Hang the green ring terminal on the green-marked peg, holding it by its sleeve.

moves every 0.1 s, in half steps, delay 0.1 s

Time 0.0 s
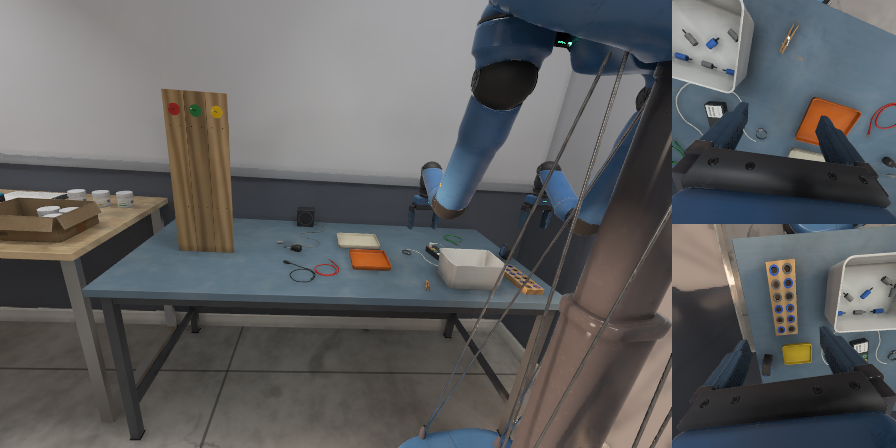C520 R711602548500600500401500483094e698568473 L599610548500600500401500483094e591561470

hold
B501499503
B504497513
R500500500 B507495525
B511493537
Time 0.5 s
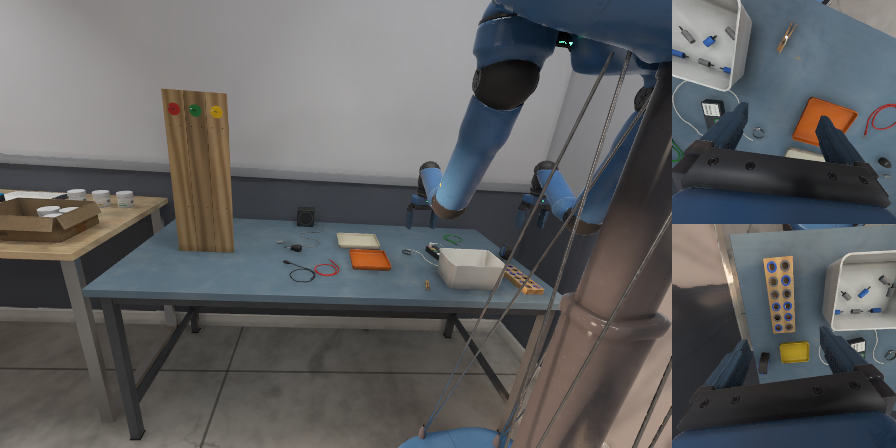C520 R708601551500600500402500480094e697568475 L596609548500600500402500480094e590561469

B514491547
B517489556
B520487564
B522486570
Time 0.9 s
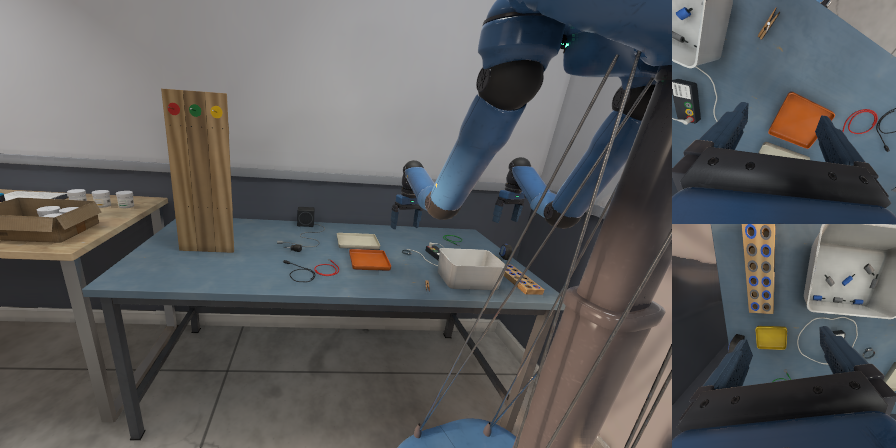C520 R688602567500600500406500465094e690568489 L578610547500600500406500465094e585561468

B522486574
B522487575
B523486575
B522487571
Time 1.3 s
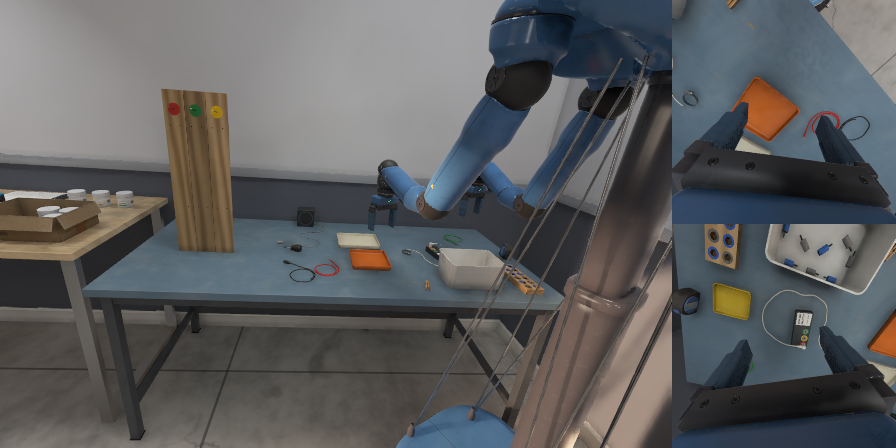C520 R656602585500600500416500445094e676568508 L553610540500600500416500445094e578561465

B520488566
B517489559
B515490551
B512492540
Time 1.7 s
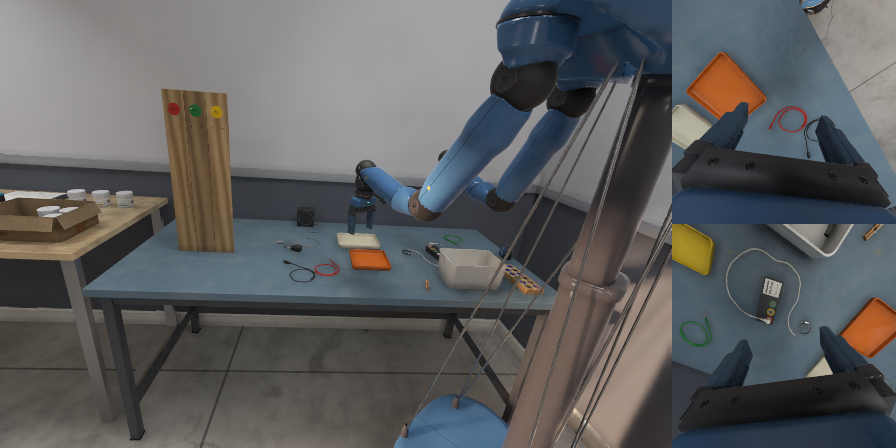C520 R625602593500600500429500430094e659568523 L533610530500600500429500430094e571561460

B508494529
B504496517
hold
hold
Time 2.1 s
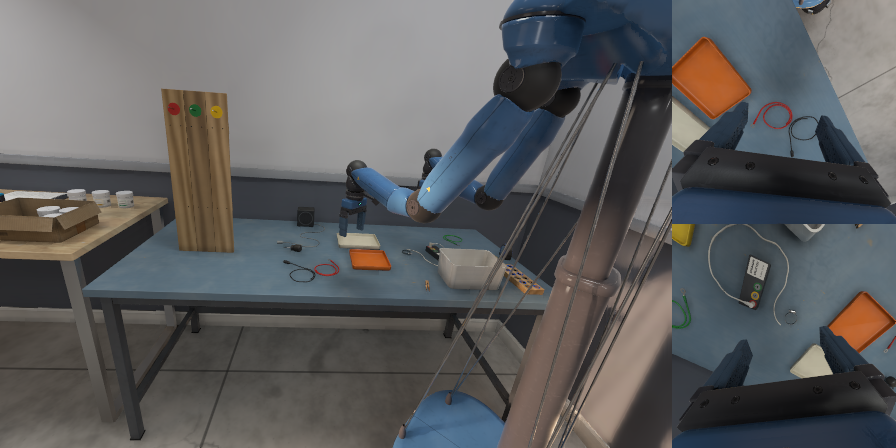C520 R613602595500600500434500425094e650568528 L525610524501600500434500425094e569561458

hold
hold
hold
hold
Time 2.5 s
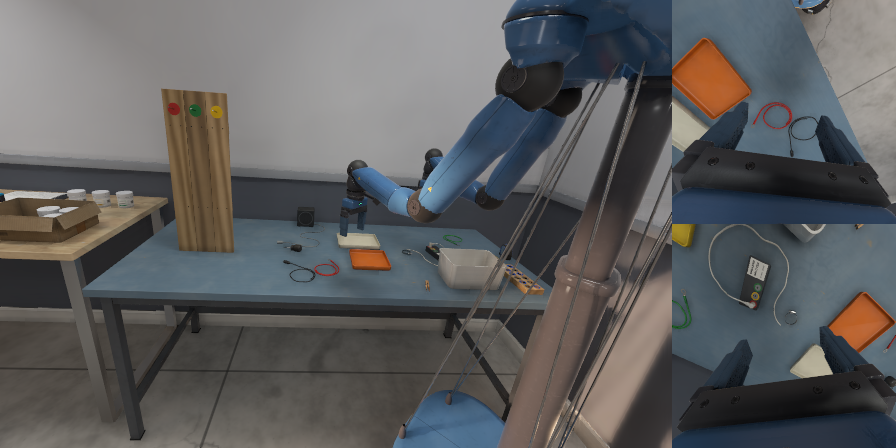C520 R613601595500600500434500425094e650568528 L526610524500600500434500425094e569561458

R518502513500502500460
R543504529500506500460
R566508545500510500460
R583512557500510500500
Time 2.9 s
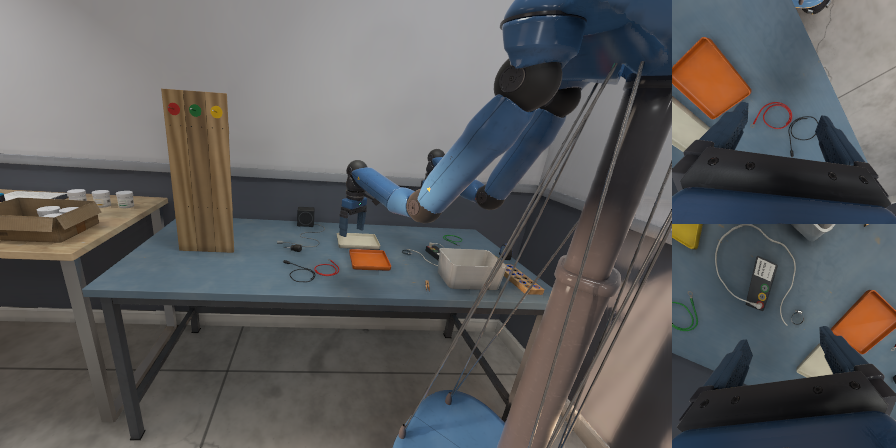C520 R619602599500600500432500427094e651568530 L526610524500600500434500425094e569561458

R588512563500512500500
R588510563501512499460
R588510563501512499460
R588510563501512499468
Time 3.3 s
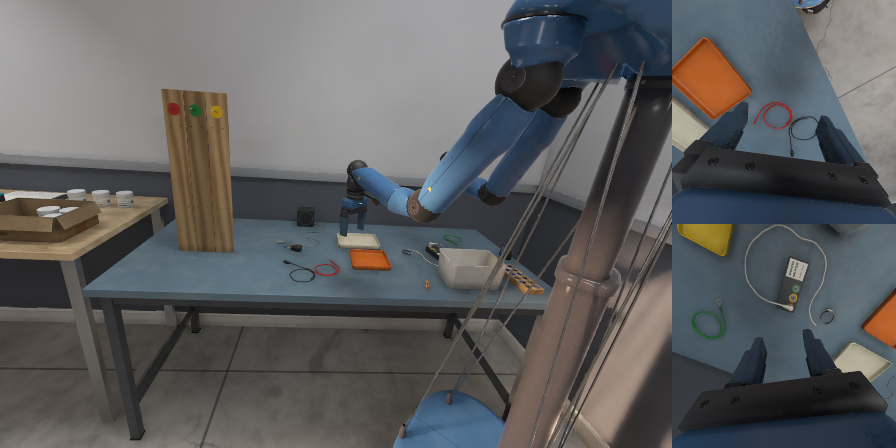C520 R639605613500600500426500433044e656566536 L526610524500600500434500425094e569561458

R590512561501512499500
R590512561501512499500
R588510563500512500500
R587510561500512500500
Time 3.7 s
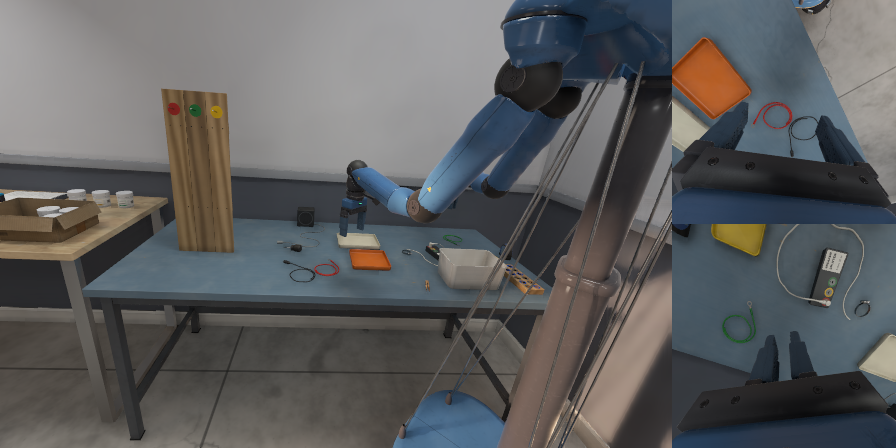C520 R658608627500600499420500440019e663561546 L526610524500600500434500425094e569561458

R576510552501510499500
R561506542501508499500
R543502531501506499500
R529502522501504499500
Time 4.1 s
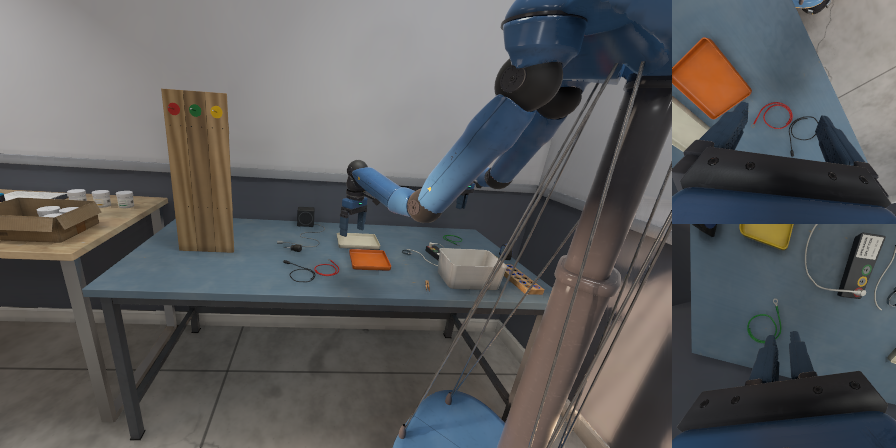C520 R674610638500600499416499446019e669553557 L526610524500600500434500425094e569561458

R515502510
hold
R500498500
hold
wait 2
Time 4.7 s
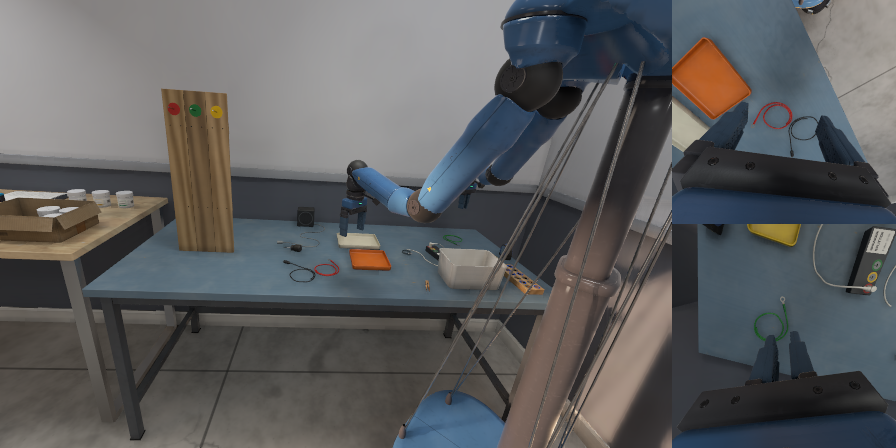C520 R677610640500600500415500447019e671551560 L526610524500600500434500425094e569561458

R500502500 L500502500
R500510500e500514497 L500512500e500512500
R500524500e500528497 L500524500e500526500
R499536499e500538497 L501534499e500538500
R500544500e500540500 L500544500e501540499
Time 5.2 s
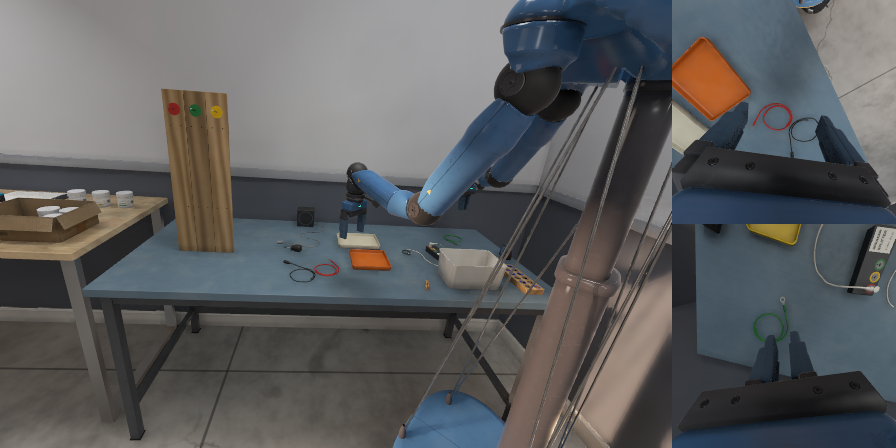C520 R677613640500600500415500447019e671554560 L526613524500600500434500425094e569563458

R500550500e500542500 L500552500e501542499
R500548500e500542500 L500548500e500542500
R500542500e501542499 L500542500e500542500
R500540500e501542499 L500540500e500542500
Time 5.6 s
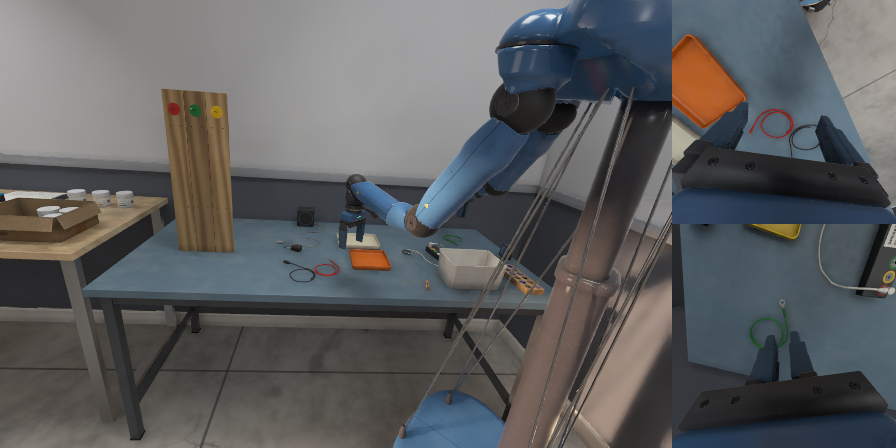C520 R677624640500600500415500447019e671563560 L526624524500600500434500425094e569573458

R500542500e501542499 L500542500e500542500
R500542500e501542499 L500542500e500542500
R500540500e501542499 L500540500e500542500
R500540500e501542499 L500540500e500542500
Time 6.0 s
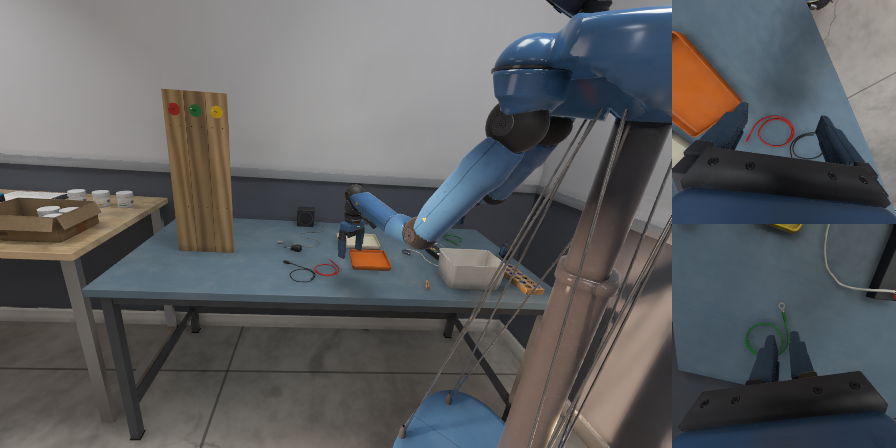C520 R677634640500600500415500447019e671572560 L526633524500600500434500425094e569582458

R501538499e501542499 L500538500e500542500
R501540499e501542499 L501540499e500542500
R500540500e501542499 L501540499e500542500
R500538500e500542500 L499538499e500542500
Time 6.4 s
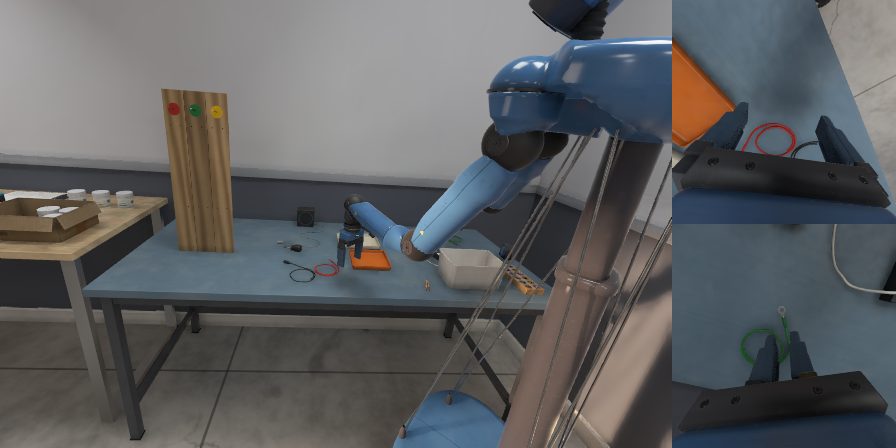C520 R677643640500600500415500447019e671581560 L526642524500600500434500425094e569591458

R500532500e500542497 L499532499e499540501
R500522500e500534497 L500522500e499532501
hold
hold
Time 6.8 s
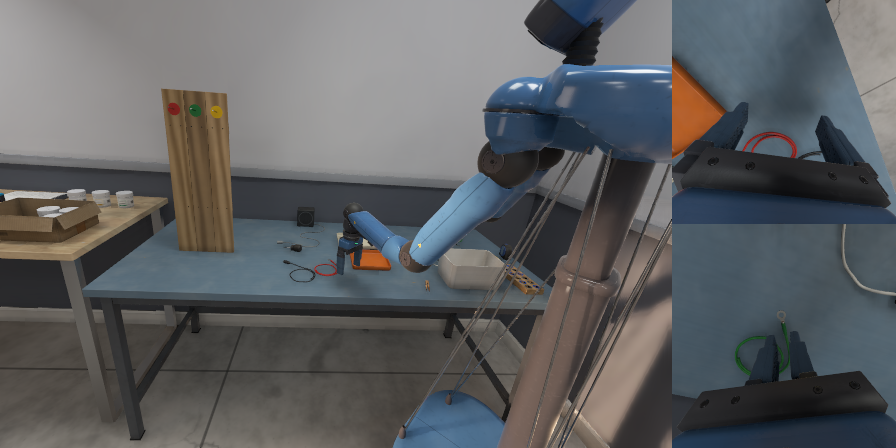C520 R677650640500600500415500447019e671590560 L526649524500600500434500425094e569600458

hold
hold
hold
R499518501
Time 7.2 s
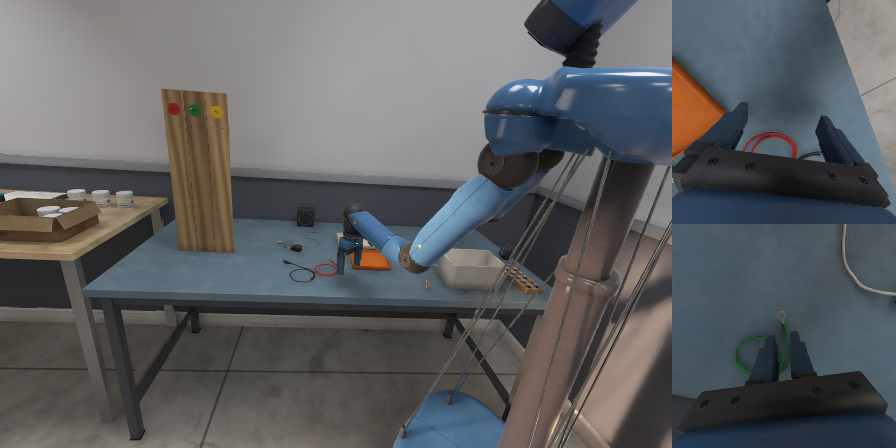C520 R677650640500600500415500447019e671590560 L526649524500600500434500425094e569600458

R499534501501498501500
R497542503501496501500
R499542501500496500500
R499534501
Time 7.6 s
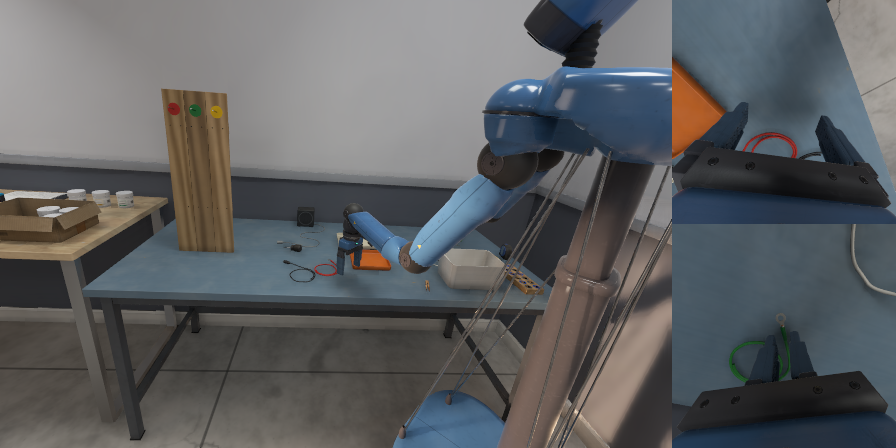C520 R676656640500600500416500446019e671590561 L526649524500600500434500425094e569600458

R499526499
R499516499
R500510500
hold
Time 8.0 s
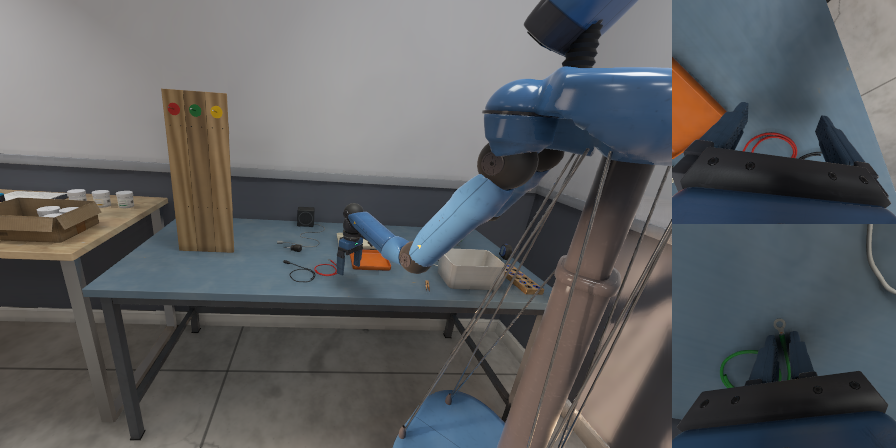C520 R676662640500600500416500445019e671589562 L526649524500600500434500425094e569600458

hold
hold
R500510500500500500481
hold
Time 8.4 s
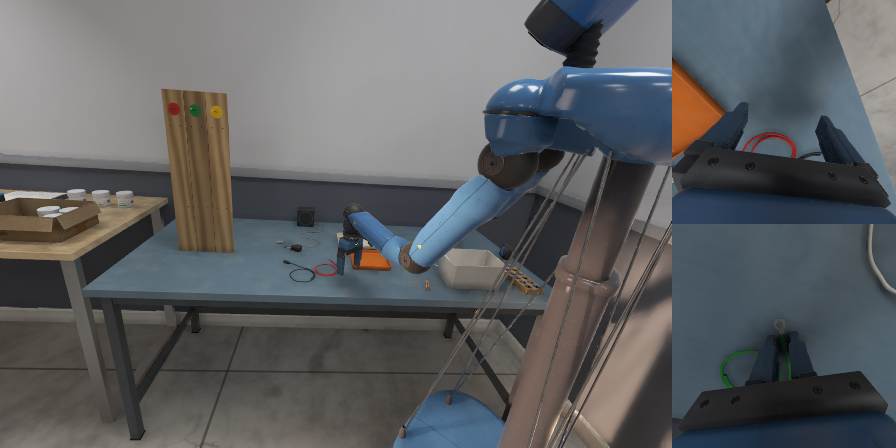C520 R676662640500600500416500445019e671588562 L526649524500600500434500425094e569600458

hold
hold
hold
hold
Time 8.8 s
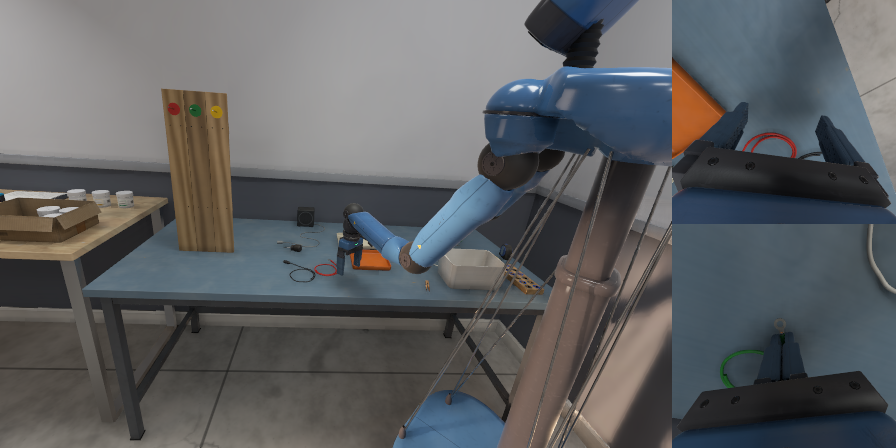C520 R676662640500600500416500445006e671588562 L526649524500600500434500425094e569600458

hold
hold
R500496500
R500480500
R500452500501500499500
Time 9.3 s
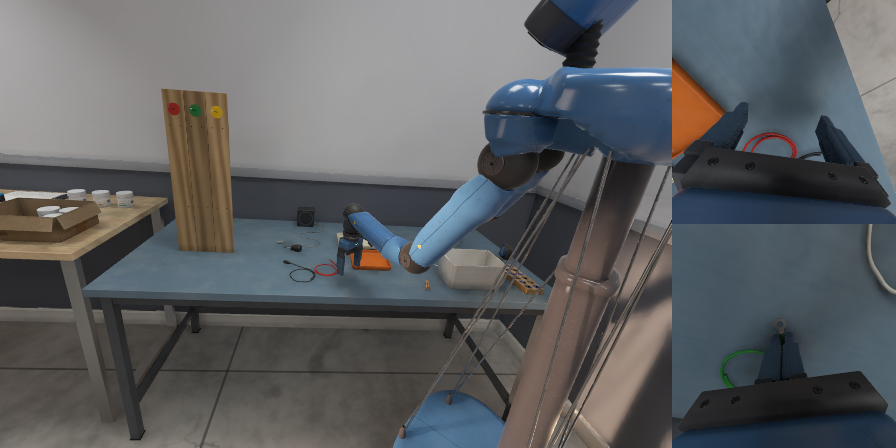C520 R676661640500600500416500445006e671589562 L526649524500600500434500425094e569600458

R500432500502498496500
R500416503506490486500
R500408506509484478500
R501408507510480472500
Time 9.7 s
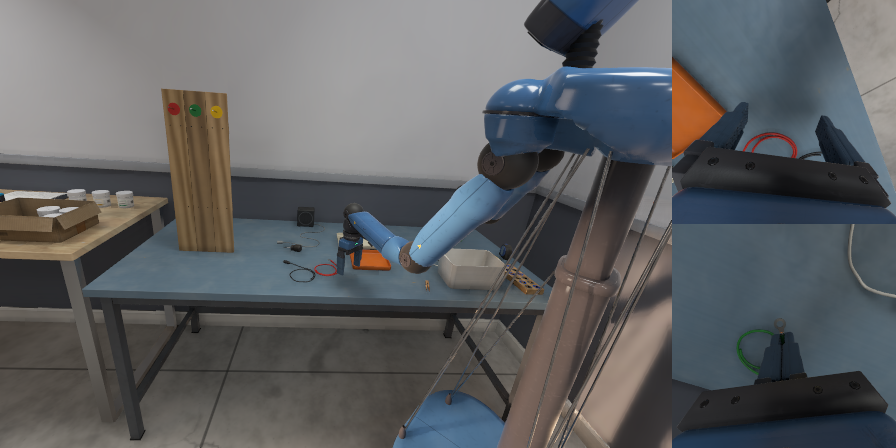C520 R676645641507600504420508441006e669591559 L526649524500600500434500425094e569600458

R501410507508478471500
R498412507507478472500
R497410506507478472500
R497408506507480472500
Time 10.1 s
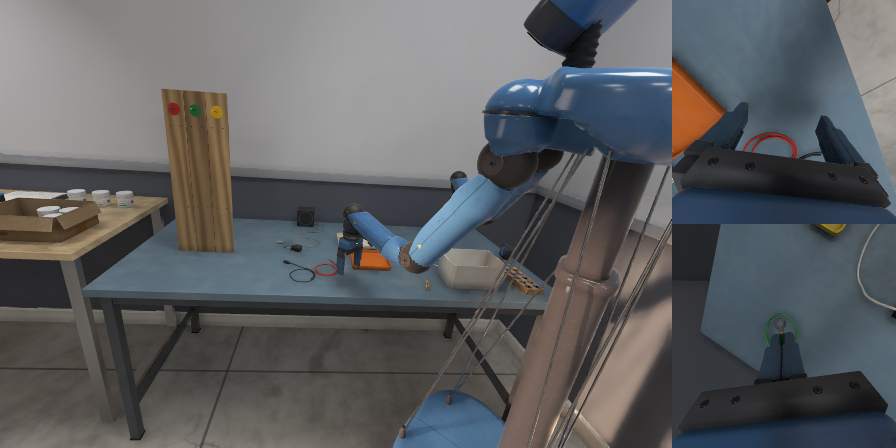C520 R676625642526596514434528430006e665592558 L526649524500600500434500425094e569600458

R496408504505480470500
R491408503505480470500
R490408501505480470500
R489408500503480470500
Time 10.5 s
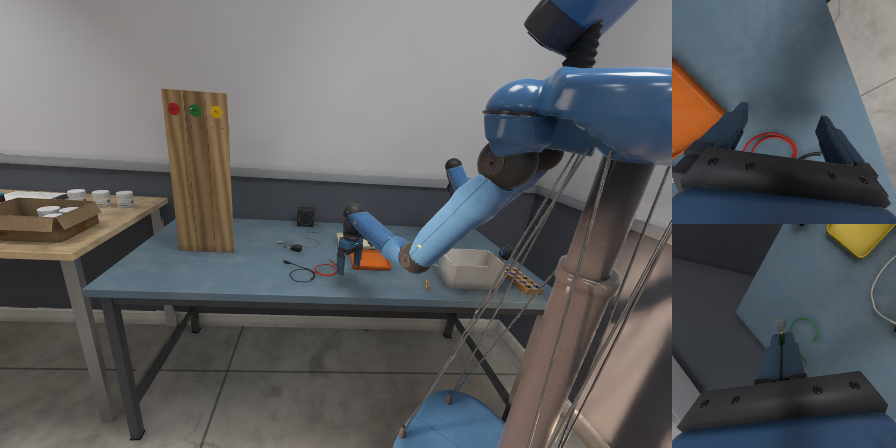C520 R675605643544587523454544423006e659591559 L526649524500600500434500425094e569600458

R486406497503480470500
R482406495504480469500
R478406493504482469500
R472406490503482470500
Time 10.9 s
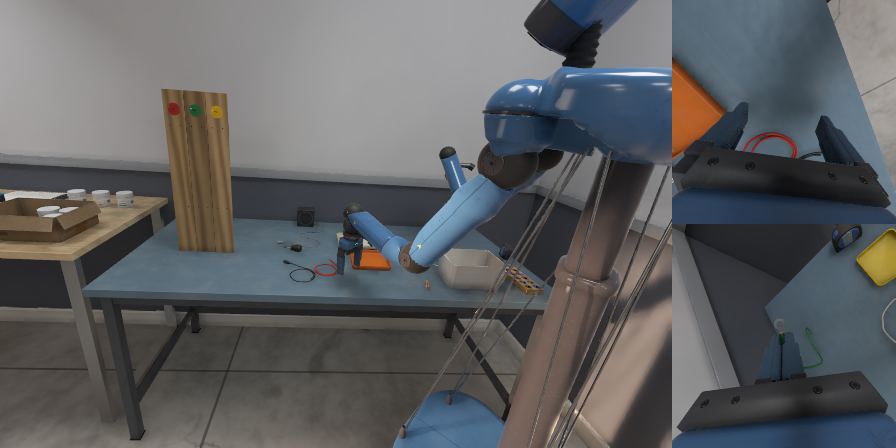C520 R671584642558574534478554419006e653589560 L526649524500600500434500425094e569600458

R469408488503482470500
R465410483504482469500
R461410479503482468500
R456412476503484468500
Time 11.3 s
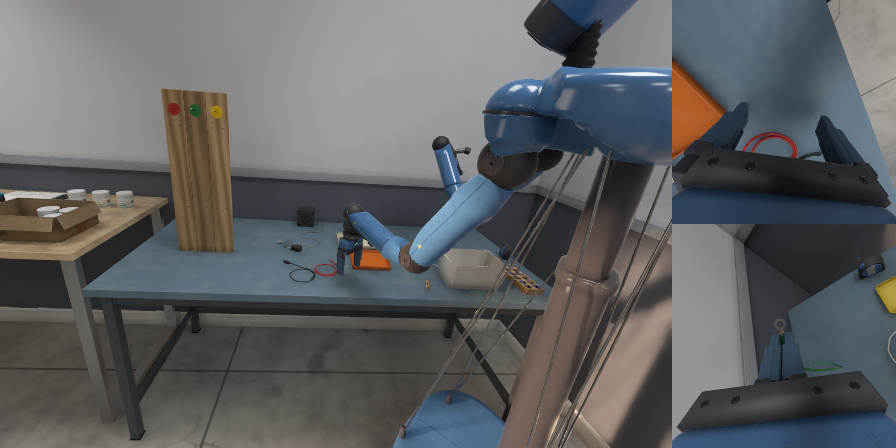C520 R663564639568559544503558419006e645586561 L526649524500600500434500425094e569600458

R453414473503486468500
R450416470503486468500
R446418468503486468500
R445418467503486468500
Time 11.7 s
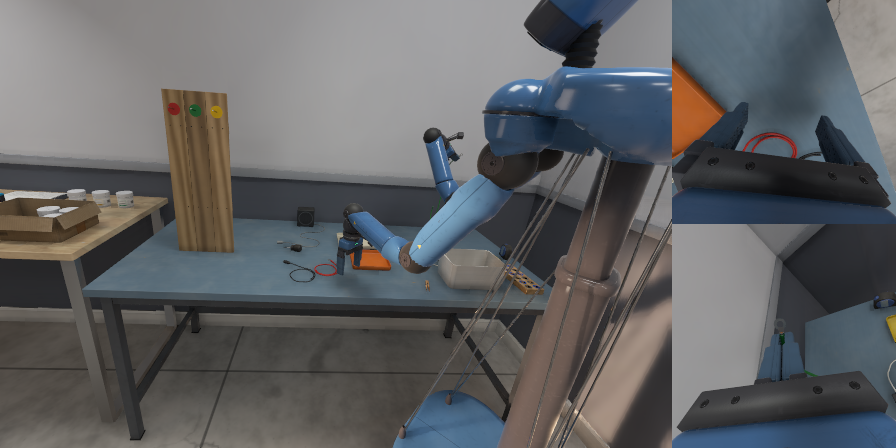C520 R653545633574540553526556421006e634584559 L526649524500600500434500425094e569600458

R443418465504486466500
R442420464503488465500
R442422464503490468500
R450432467504492472500
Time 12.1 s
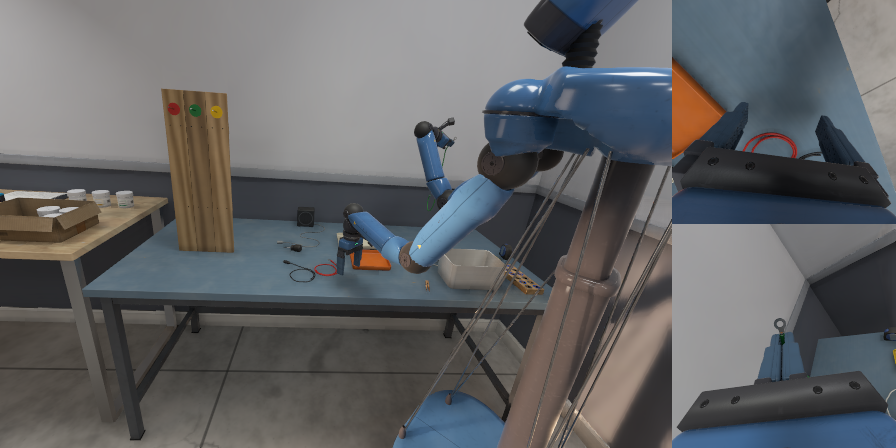C520 R640527625576520561547547426006e624581554 L526649524500600500434500425094e569600458

R461448473502494476500
R472464482501496483500
R481474488500498489500
R492486494502500493500
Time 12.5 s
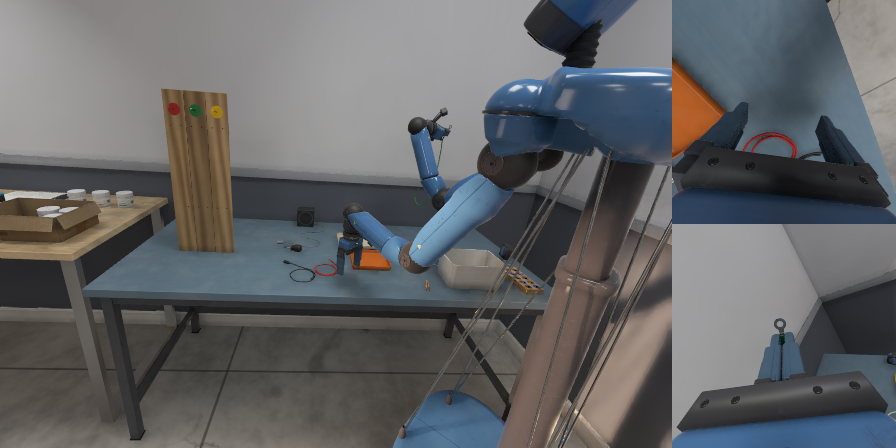C520 R631516620576507565557540428006e617579551 L526649524500600500434500425094e569600458

R499496499
hold
hold
hold
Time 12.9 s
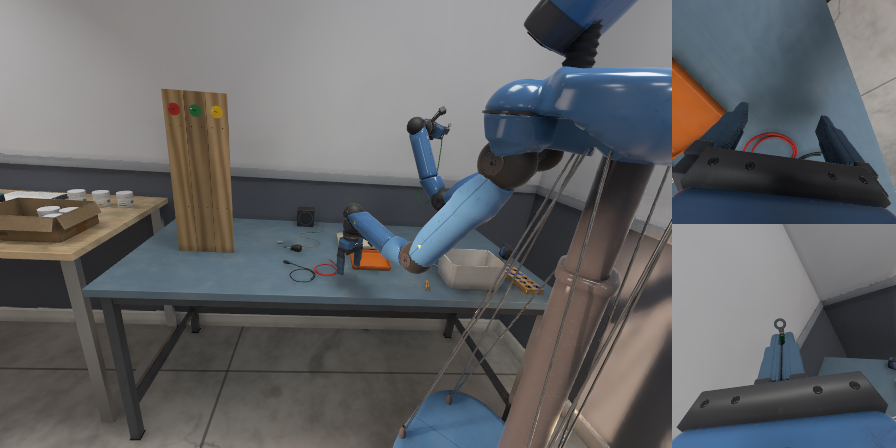C520 R631515619576505565558539428006e616579550 L526649524500600500434500425094e569600458

hold
hold
hold
hold
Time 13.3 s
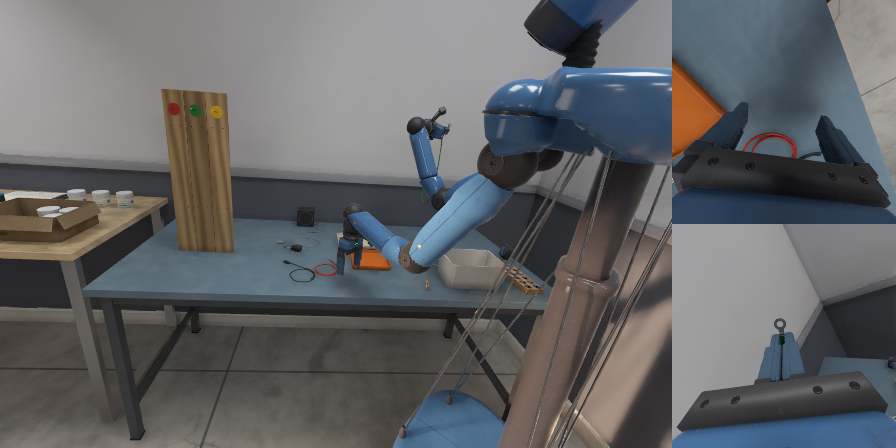C520 R631515619576505565558539428006e616579550 L526649524500600500434500425094e569600458

hold
hold
hold
hold
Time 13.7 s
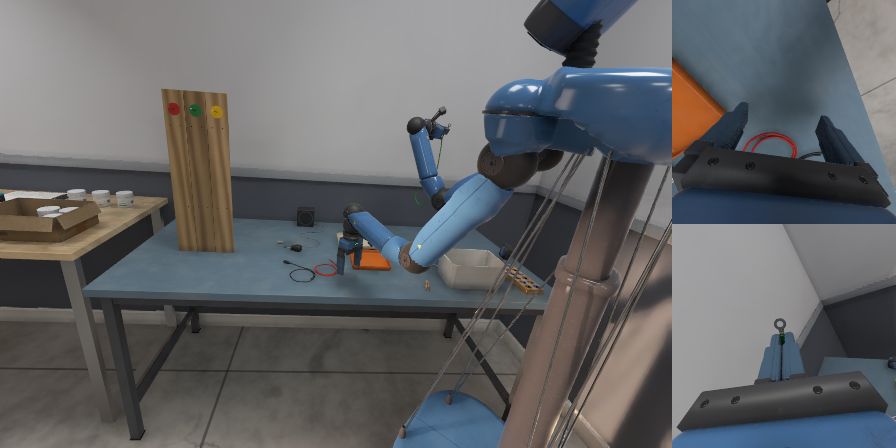C520 R631515619576505565558539428006e616579550 L526649524500600500434500425094e569600458

hold
hold
B501501501
B503502504
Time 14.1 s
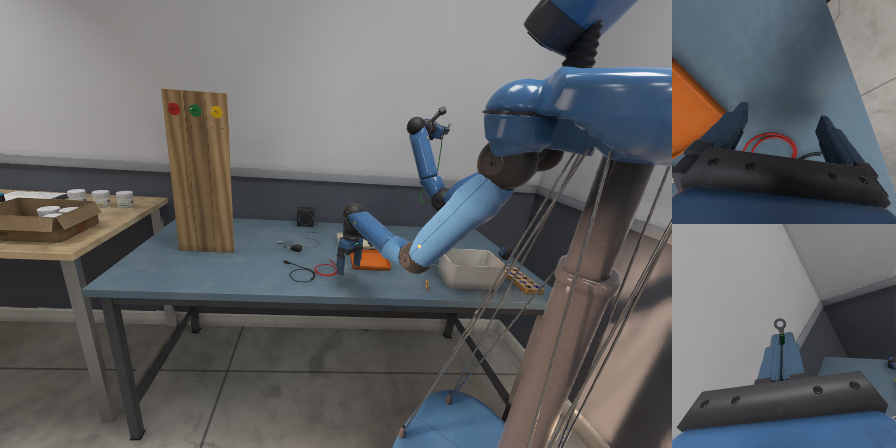C520 R631515619576505565558539428006e616579550 L526649524500600500434500425094e569600458

B506504508
B508506511
B511508514
B514510517
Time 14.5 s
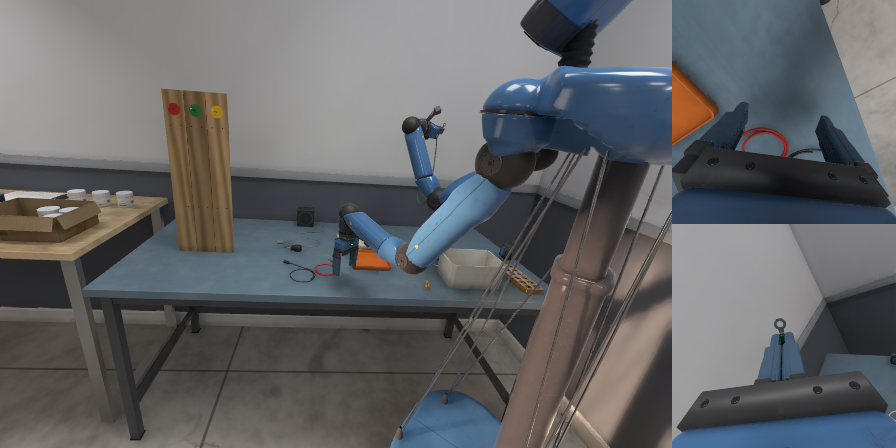C520 R623515619574505567560539430006e611579550 L521649521500600500436500423094e566600457

B517511520
B518513523
B520515527
B523517529
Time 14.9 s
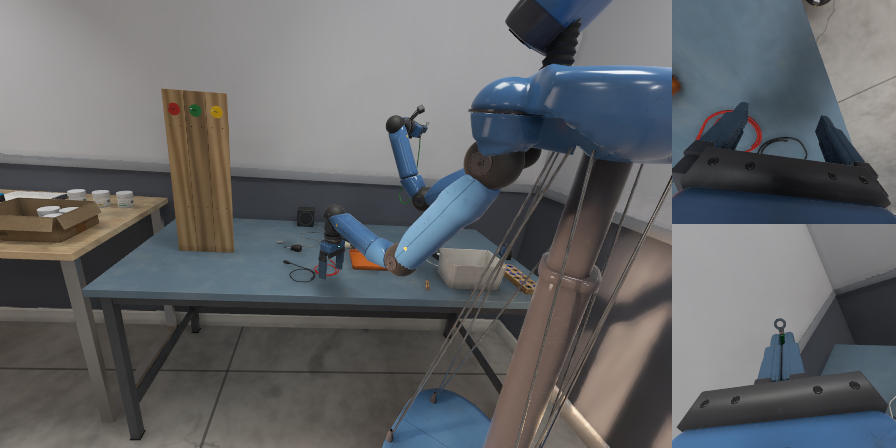C520 R602515618570505571564539434006e596579548 L506649514500600500441500419094e557600453

B525518532
B526519534
B528520536
B530522537
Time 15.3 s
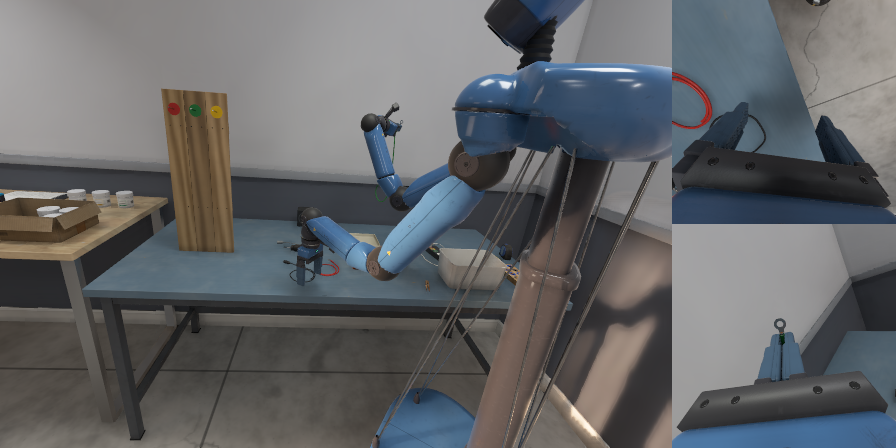C520 R571515614562505578571539441006e573579544 L486649500500600500450500413094e543600445

B531523539
B531523541
B532524542
B533525543
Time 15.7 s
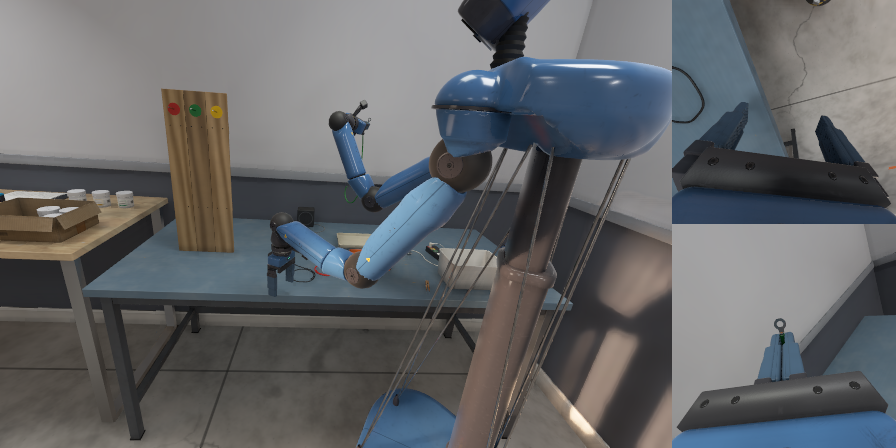C520 R533515604552505585578539450006e545579535 L463649481500600500461500408094e527600433

B534525543
B534525544
B534525543
B533524543
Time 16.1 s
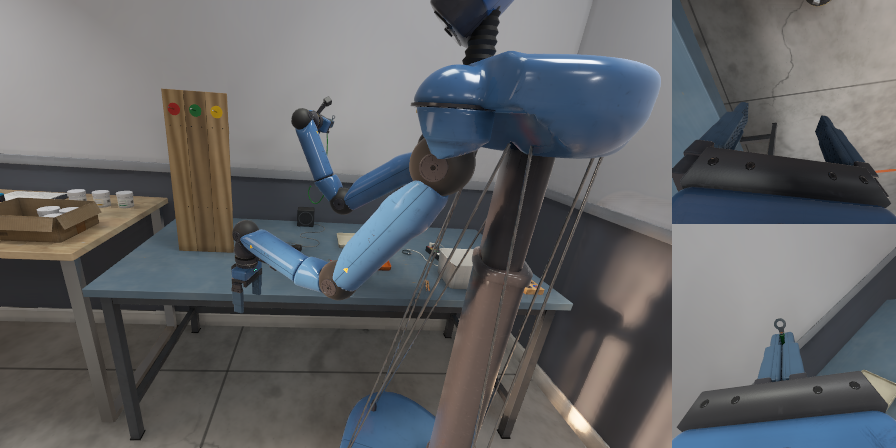C520 R494515588540505591584539461006e515579522 L442649457500600500474500404094e511600418

B533524543
B532524542
B531523540
B530522539
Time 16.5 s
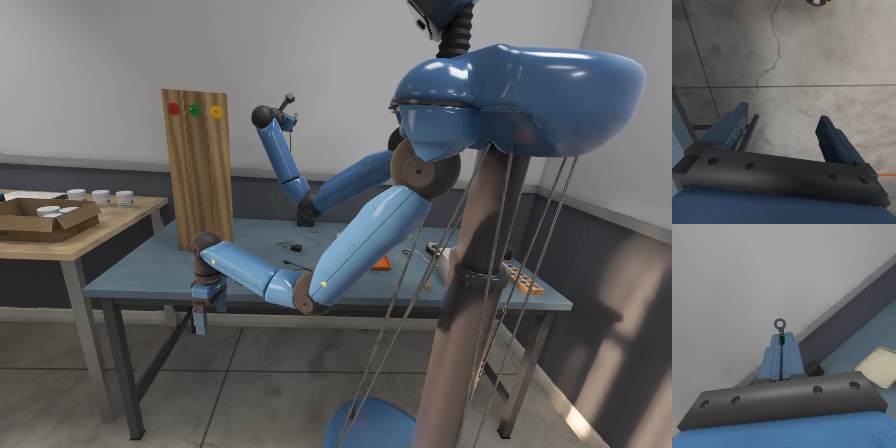C520 R459515568528505596588539472006e488579505 L424649431500600500487500401094e498600402

B529522537
B528521535
B526519533
B524517531
